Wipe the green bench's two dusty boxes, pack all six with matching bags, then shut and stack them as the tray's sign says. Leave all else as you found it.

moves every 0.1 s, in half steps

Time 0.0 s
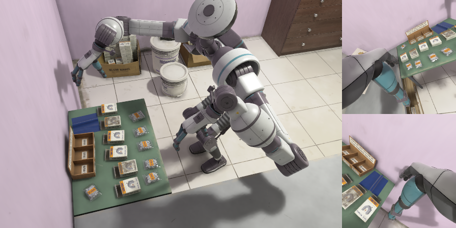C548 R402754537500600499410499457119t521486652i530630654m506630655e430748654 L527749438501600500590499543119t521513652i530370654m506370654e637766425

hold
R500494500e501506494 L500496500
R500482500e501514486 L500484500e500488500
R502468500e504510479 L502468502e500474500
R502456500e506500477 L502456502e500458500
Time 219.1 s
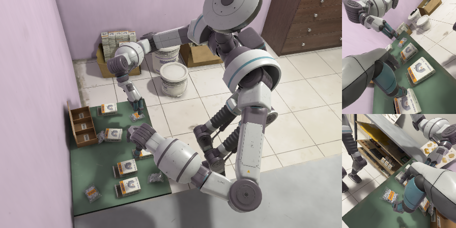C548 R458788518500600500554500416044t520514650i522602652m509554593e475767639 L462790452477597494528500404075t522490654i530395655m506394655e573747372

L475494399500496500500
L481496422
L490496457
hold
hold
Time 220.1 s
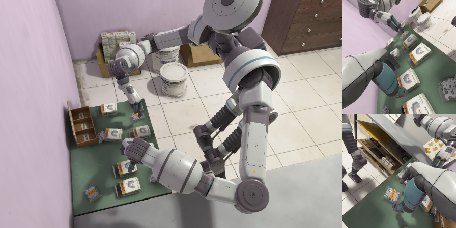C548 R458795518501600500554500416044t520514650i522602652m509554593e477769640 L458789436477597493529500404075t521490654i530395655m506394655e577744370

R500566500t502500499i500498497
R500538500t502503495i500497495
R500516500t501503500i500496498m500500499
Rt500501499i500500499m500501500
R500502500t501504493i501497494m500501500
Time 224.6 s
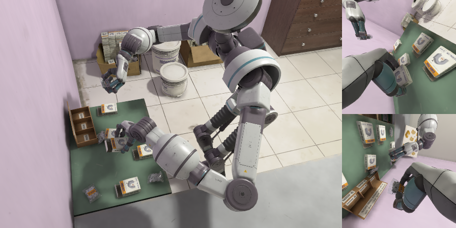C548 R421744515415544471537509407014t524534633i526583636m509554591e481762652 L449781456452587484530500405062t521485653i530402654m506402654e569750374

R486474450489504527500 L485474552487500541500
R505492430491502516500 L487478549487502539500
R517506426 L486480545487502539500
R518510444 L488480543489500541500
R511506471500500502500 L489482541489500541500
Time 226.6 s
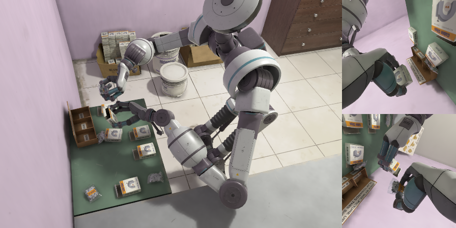C548 R422742499409529470534509406014t524534633i526583636m509554591e478774636 L439766480406517470530500405062t522485653i530402654m505402654e573782393

R499544464502494524500
R483524452498494523500
R478502461495496519500
R486490482493496520500
R511470502491498518500
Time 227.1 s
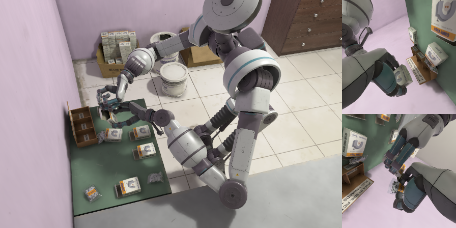C548 R419747490407511466536514408014t524534633i526583636m509554591e481780632 L438767480406517470530500405062t522485653i529402654m505402654e573782393

R532456510489498518500
R542464484492498514500
R535486449496500509500
R525508426499500504500
R517520428
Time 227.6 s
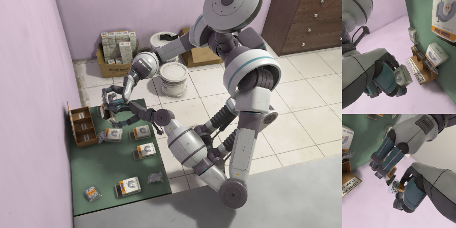C548 R427741483407500464535513407014t524534633i526583636m509554591e483787624 L439767480406517470530500405062t522485653i529402654m505402654e573782393

R514522446501500496500 Lt500486498m501504500
R513520463502502489500
R509520482498506480500
R503522495495508472500
R500524508490510467500t499498504i499502503
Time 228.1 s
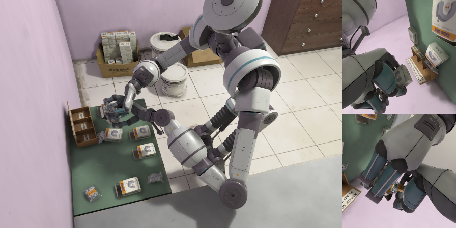C548 R429747474406511467533508406014t524534633i526583636m509554591e484793612 L439767480406517470530500405062t522484653i530402654m506402655e573782393

R501522514489510465500t498490512i497510510m500500501
R503518514491508475500t495483515i496517514
R501508506496504489500t497485511i497513510m500500501
Rt499490505i499509505m500500501e509508494
hold
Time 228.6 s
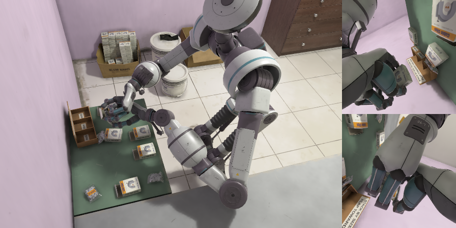C548 R429751477408526471529497404041t520516649i521600650m508554592e488796609 L439767480406517470530500405062t522484653i530402654m506401655e573782393

R502500502t499499501i500502501
R503498504
R505496503t499500500
R506496501t501499500 Lt499487499i500509499m500505499
R509494502
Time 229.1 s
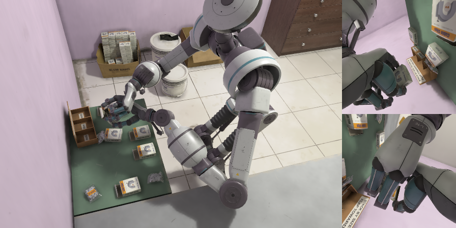C548 R430750477408525471529497404043t520515650i522602651m508554593e488797609 L439767480406517470530500405062t522484653i530402654m506401655e573782393

R511494502
R511492504
R515490505
R523480512
R528468521
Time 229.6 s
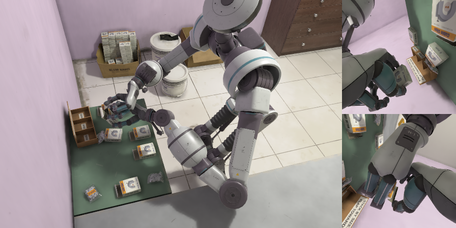C548 R434748478408525471529497404044t521514650i522602651m508554593e488797609 L439767480406517470530500405062t521484653i530402654m506402655e573782393

R521460545
R503458569
R495472558
R495486529
hold
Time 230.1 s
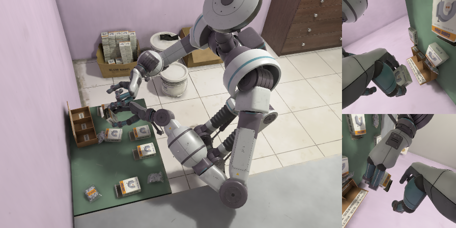C548 R436740490408525471529497404044t521514650i522602651m508554593e486791619 L439767481406517470530500405062t521484653i530402654m506402655e573782393

hold
hold
hold
R485522529503500493500 L508510480505500483500
R472546558505500483500 L518522454510500466500t501486499
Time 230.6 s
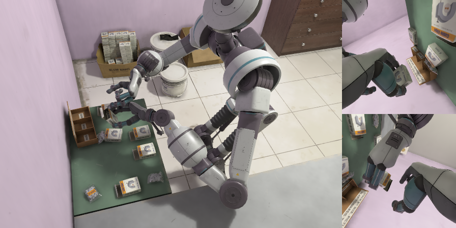C548 R435741491408527471529497404044t521514650i522602651m508554593e487791621 L439768479407521470530500405062t521484653i530402654m506402655e573780391

R457564585510500468500e515460599 L526532430513502451500
R453570594514500455500 L530540421516502442500
R449568595518502446500 L530542413519502437500
R449560587521502439500 L528542413519502437500
R455552576522502433500 L526542412519502437500
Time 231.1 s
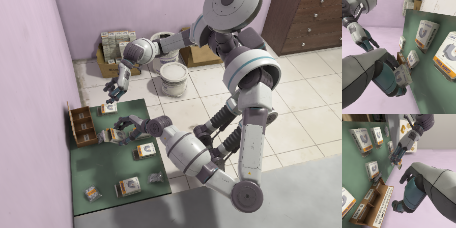C548 R425759514425563477528498404044t521514650i522602651m508554593e487777643 L447779460427564477529499404062t521484653i530402654m506402655e577752373

R458546567522502433500 L526544412519502437500
R460542558520502433500 L526546412519502437500
R463538552519500437500 L526546414519502437500
R469530542518500444500 L521550429516502446500
R474526533517500452500 L515558448511502461500
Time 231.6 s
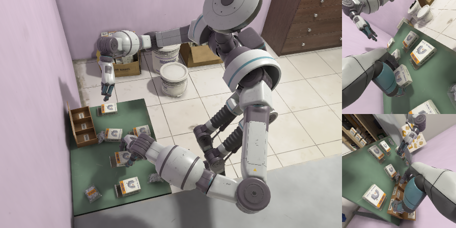C548 R417771529469595490527499404044t521514650i522602651m508554593e477767643 L456792440467594491526500404062t521484653i530402654m506402655e577741369

R483516519512500467500 L507562474506500478500
R493508507 L504558489t501489499i500507499m500504499
L502538500t500495500i500503500m500502500
Lt500501500i500499500m500499500
L500500500
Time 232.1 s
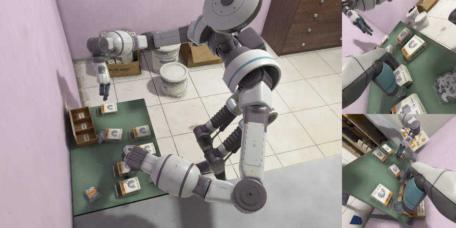C548 R416773531483599495527500404044t521514650i522602651m508554593e474765640 L457803437476597494526500404064t521486653i530401654m506401655e576745371

Li500499500m500499500
Lt500501500i500499500m500499500
R500500500 L500500500t500502500i500498500m500498500
Lt500505500i500494500m500493500
Lt500505500i500493500
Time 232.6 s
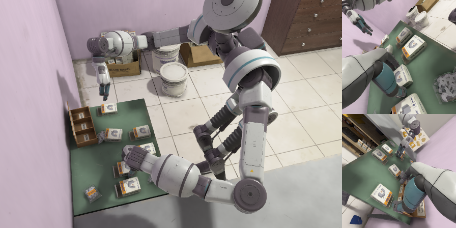C548 R416773531483598495527500404044t521514650i522602651m508554593e474765640 L457803437476597494526500404071t521489653i530398654m506397655e576745371

Lt500503500i500495500
hold
hold
hold
hold
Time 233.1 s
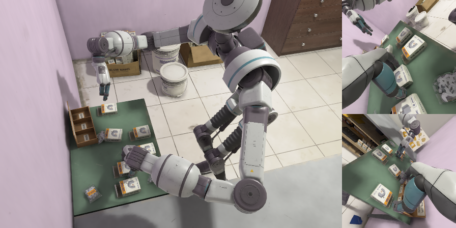C548 R416773531483598495527500404044t521514650i522602651m508554593e474765640 L457803437476597494526500404078t521492653i530393654m506393655e576745371

hold
hold
L497464505
L491432518500504500500e481478495
L472430556500510500500e443492509
L455464598500518498500e406518528
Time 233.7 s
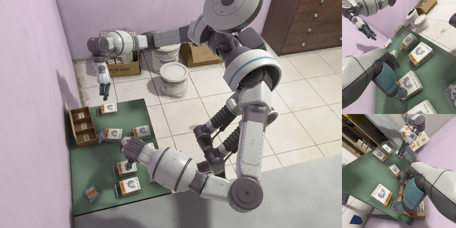C548 R416773531483598495527500404044t521514650i522602651m508554593e474765640 L454792444476597495522500402078t521492653i530393654m506393655e571743371

L440484625500520498500e382536545
L437490630500522500500e378532554
L439488630500522500500e379528561
L442488625500522500500e384522565
L452490611500518500500e400516562
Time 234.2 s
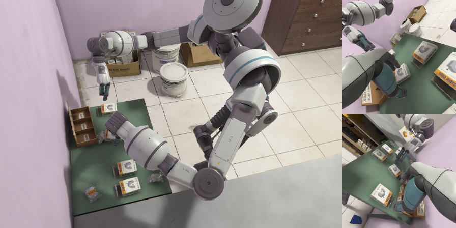C548 R416773531483598496527500404044t521514650i522602651m508554593e474765640 L439790476476597499503500400078t521492653i530393654m506393655e541750384

L459492587500514502500e424510551
L477494549500508502500
hold
hold
hold
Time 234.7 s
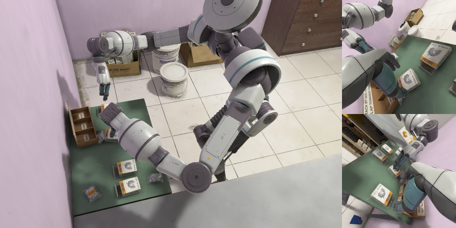C548 R416773531483598495527500404044t521514650i522602651m508554593e474765640 L435789485476597500498500400078t521492653i530393654m506393655e530751392

hold
L498534500
L498566500
L500580500
L500560498
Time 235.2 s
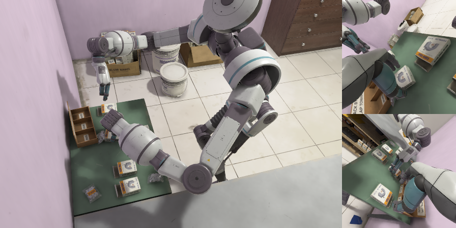C548 R416774531483598495527500404044t521514650i522602651m508554593e474765640 L434800485476597501498500400078t521492653i530393654m506393655e532756393

L502536498
L502514500
hold
Lt500497500i500502500m500502500
Lt500493500i500506500m500505500
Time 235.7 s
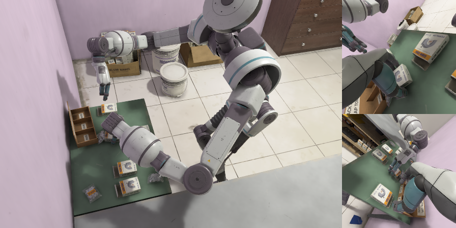C548 R416773531483598495527500404044t521514650i522602651m508554593e474765640 L435803485476597500498500400076t521490653i530394654m506394655e533758393

Lt500490500i500509500m500509500
Lt500489500i500511500m500510500
Lt500499500i500501500m500500499
Lt500495500i500502500m500499499
Lt501490499i500504499m500501499
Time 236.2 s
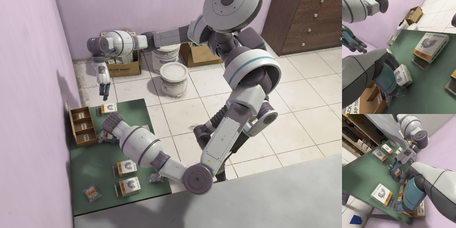C548 R416773531483598495527500404044t521514650i522602651m508554593e474765640 L435803485476597500498500400065t521485653i530400655m506399654e533758393

Lt501488499i500507500m500503500
Lt501487499i499509500m500506500
Li499510499
Lt500487499m500506499
Lm500505499
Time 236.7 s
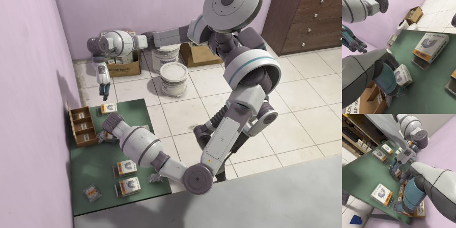C548 R416773531483598495527500404044t521514650i522602651m508554593e474765640 L435803485476597500498500400062t521483653i530401654m506401654e533758393

hold
hold
L508500490
L515498481
L521498470e524490477
L520498466e526488477
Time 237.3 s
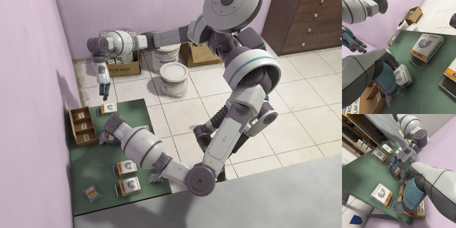C548 R416773531483598495527500404044t521514650i522602651m508554593e474765640 L437803482475597500498500400062t521483653i529401654m506401654e536757391

L519498460
L517498458
L516500454
L516500454
L516500454
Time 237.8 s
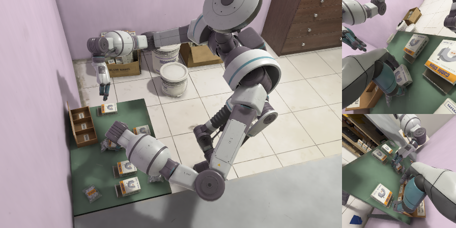C548 R416773531483598495527500404044t521514650i522602651m508554593e474765640 L441803472475597500498500400062t521483653i529401654m506401654e544755385

L515500459
L509500474
hold
hold
hold
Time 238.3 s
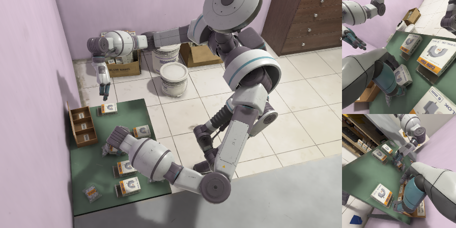C548 R416773531483598495527500404044t521514650i522602651m508554593e474765640 L444803465475597501498500400062t521483653i529401654m506401654e548754383

hold
L506492499
L514486499
L518482499
L520482500
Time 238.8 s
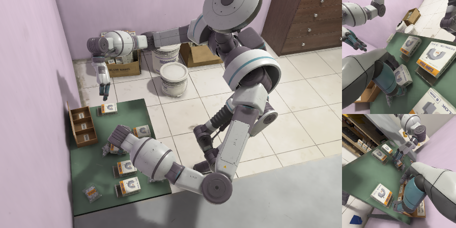C548 R416773531483598495527500404044t521514650i522602651m508554593e474765640 L446801465475597500498500400062t521483653i529401654m506401654e549753382

L522484500e514486487
L527484501
L530486498
L533484500
L536486499
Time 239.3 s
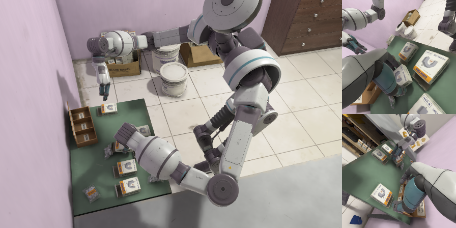C548 R416773531483598495527500404044t521514650i522602651m508554593e474765640 L453797465475597500498500400062t521483653i529401654m506401654e554750378

L535486500
L522492500
L508496499
hold
hold
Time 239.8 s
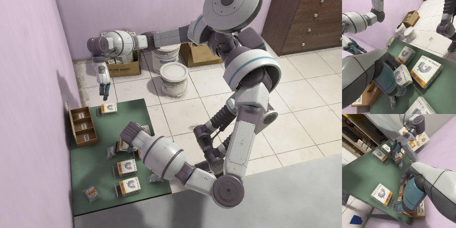C548 R416773531483598495527500404044t521514650i522602651m508554593e474765640 L457795465475597500498500400062t521483653i529401654m506401654e558749377

hold
L510498500
L520496500
L526494499
L526494499
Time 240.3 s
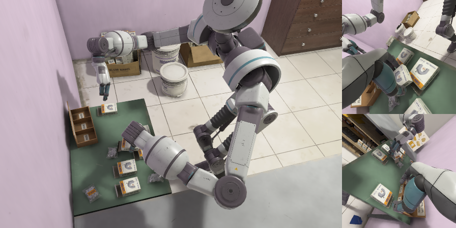C548 R416773531483598495527500404044t521514650i522602651m508554593e474765640 L460794465476597500498500400062t521483653i529401654m506401654e560749376

L526494499
L526494499
L516496499
hold
L500500500
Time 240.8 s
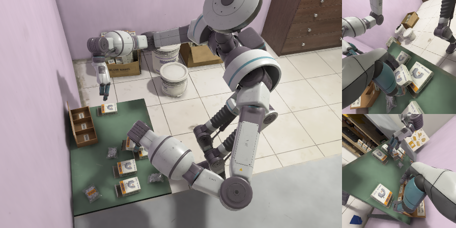C548 R416773531483598495527500404044t521514650i522602651m508554593e474765640 L465793465475597500498500400062t521483653i529401654m506401654e564747374

hold
hold
hold
L479500520500494500500
L455500543500488500500e447512520
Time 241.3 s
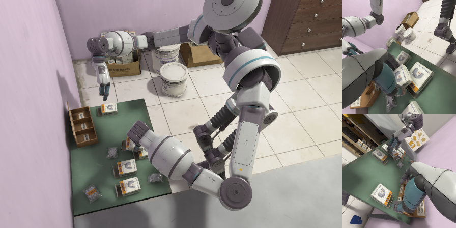C548 R416773531483598495527500404044t521514650i522602651m508554593e474765640 L464793466476597500500500400062t521483653i529401654m506401654e563748374

L437500563500484500500e425518532
L430498570500482500500e420520539
L426496573500480500500
L426498573500480502500
L427498575500480502500
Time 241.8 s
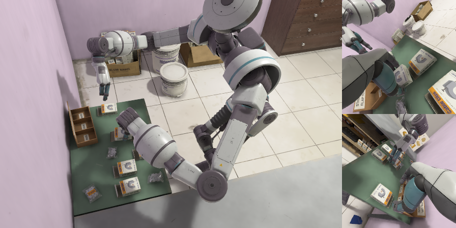C548 R416773531483598495527500404044t521514650i522602651m508554593e474765640 L447793482477597496515500401062t521483653i529401654m506401654e543753385

L430500572500480502500
L447518553500484502500
L469540532
L488552512500496502500
L496548503t500490499i501506500m500503499e507516505
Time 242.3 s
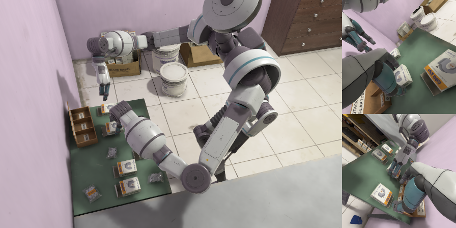C548 R416774532483598495527500404044t521514650i522602651m508554593e474765640 L435799494477597494526500403062t521483653i529401654m506401654e532759395

L500530500t500497500i500502500m500501500
L500512500t500501500i499500500m500499500
Li499500500
Li500499500m500499500
Lt500501500i500499500m500499500
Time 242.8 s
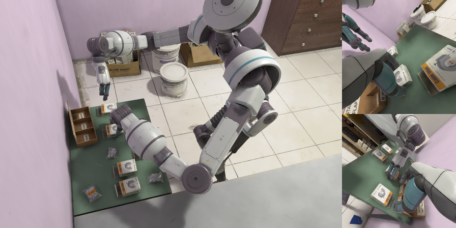C548 R416773531483598495527500404044t521514650i522602651m508554593e474765640 L435803494477597494526500404066t521486653i529400655m505399654e532760395

Lt500502500i500497500m500497500
Lt500507500i500493500m500494500
Lt500506500
Lt500503500i500497500
hold
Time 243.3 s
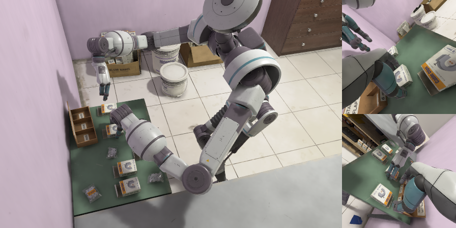C548 R416773531483598495527500404044t521514650i522602651m508554593e474765640 L435803494477597494526500404078t521491653i529393655m505393654e533760395

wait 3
Re499492506
Re494468523
Re491446536
Re489438541
Re491438536
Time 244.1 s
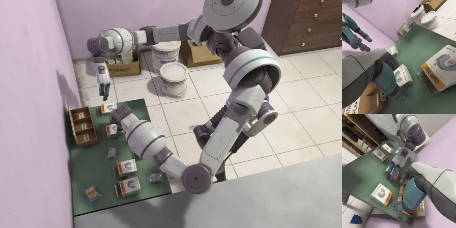C548 R416773531483598496527500404044t521514650i522602651m508554593e472756645 L435803494477597494526500404078t521491653i529393655m505393654e533760395

Re490438534
Re491438530
R500502502e493442528
Re495442525
Re494444522
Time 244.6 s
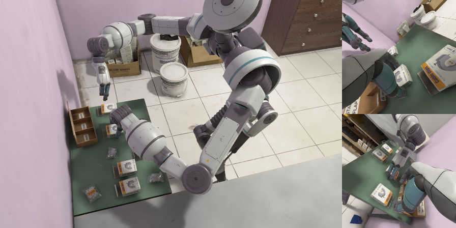C548 R416774531483598496527500404044t521514650i522602651m508554593e470741652 L435803494477597494526500404078t521491653i529393655m505393654e533760395

Re493444518
Re495448515
Re494448513
Re494448509
R498500502500502500500e498460511
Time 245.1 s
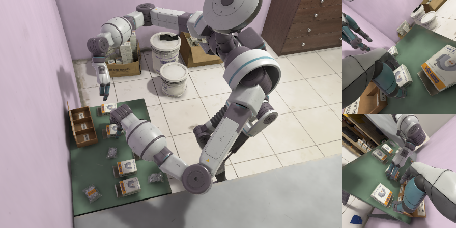C548 R416774531483598496527500404044t521514650i522602651m508554593e468727656 L435803494477597494526500404078t521491653i529393655m505393654e533760395

hold
hold
hold
hold
R503504485500516498500 L505462495
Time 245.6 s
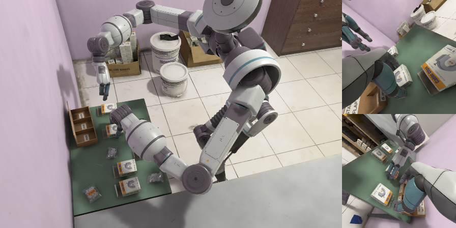C548 R416773532483598496526500403044t521514650i522602651m508554593e468725657 L435803494477597494526500404078t521491653i529393655m505393654e533760395

R508506468497536496500 L518430486
R512508455497554494500 L553432459
R513508449497562494500 L591464432
R514508444497566494500 L614484413
R515508440495568497500e480508471 L617490409500498500500e632460422
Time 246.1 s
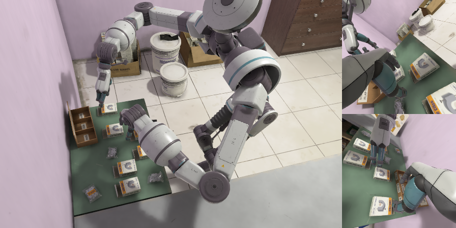C548 R418776520488599501476498403044t521514650i522602651m508554593e466726654 L454791480476597493527500404078t521491653i529393655m505393654e547753383

R515512440495568497500 L618492411e639450427
R513512439495568497500 L614492415e641442437
R514514432497568496500 L600494424
R516514424497568496500 L580494438
R520516413497568496500 L546498465
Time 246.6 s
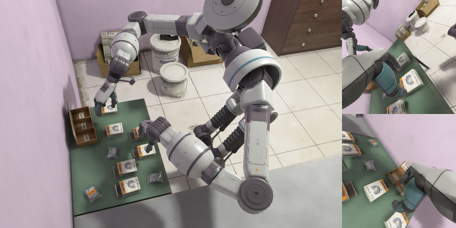C548 R423779503494600502426497433044t521514650i521602651m508554593e458733638 L478789462476597493527500404078t521491653i529393655m505393654e579740369

R521518405497568496500 L518500486
R524522390497566496500e456546343
R526524379497562496500e464542328
R531524372498552498500e477538321
R533524374500542500500e490536329
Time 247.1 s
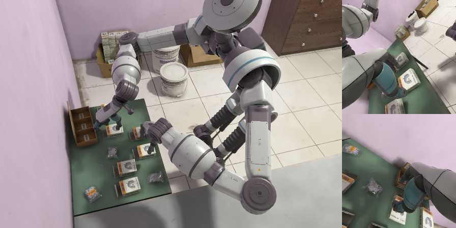C548 R430785474500600500402500478044t521514650i521602651m508554593e449745600 L479789461476597493527500404078t521491653i529393655m505393654e582739368

R528520389500530502500e499526356
R522516412500520502500e506518389 L500500500
R511508451
R505502483498504500500
hold
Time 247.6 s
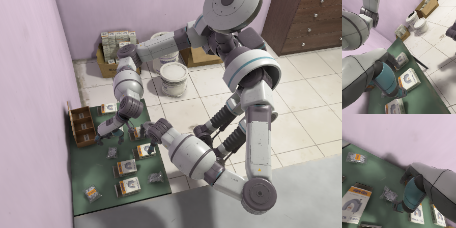C548 R433788459500600500400500491044t521514650i521602651m508554593e449749576 L479789461476597493527500404078t521491653i529393655m505393654e582739368

hold
hold
R502538498 L507500474
R502574498e513530504 L513500451
R504586499e515536505 L517500440
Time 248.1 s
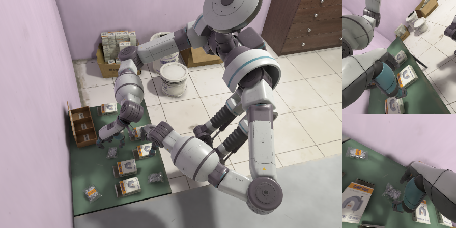C548 R434797459500600500400500491044t521514650i521602651m508554593e451752577 L481789455476597493527500404078t521491653i529393655m505393654e586736367

R502564500t501500499i500498497e511526504 L514498446
R500540502t501503495i500497495 L510500466
R498516500t501503501i500496499m500500499 L504500487500498500500
R500504500t500501499i500500499m500500501
Rt501504492i501497493m500500501 L498500500
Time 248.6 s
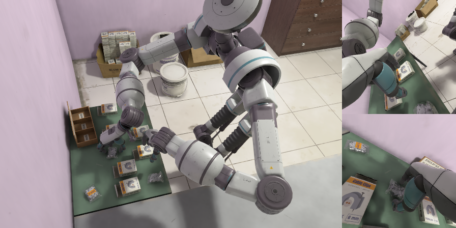C548 R434804459500600500400500491039t522517649i522599648m508554593e452756578 L482789449476597493528500404078t521491653i529393655m505393654e593732365

R500506500t501504490m500500501
R500508500t501503491i502497492
R500510500t501504492i501496493m500500499
R500510500t500502500i500498500
R500510500t500505500i500496500m500500496
